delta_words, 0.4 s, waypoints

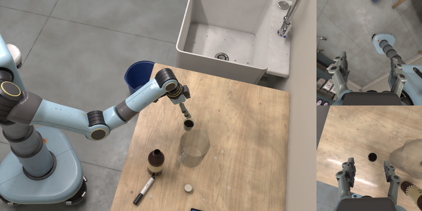R 187 1268 764, 43 90 5, 12 0 -99, 75. L -543 1021 1228, 0 100 0, 53 0 -85, 104. Camera 2307, 5 85 52, 100 -5 0

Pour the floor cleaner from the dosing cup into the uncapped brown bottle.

R right 17 down 25 near 2 cw 12 tipleft 9 close 4 L right 0 tipaway 0
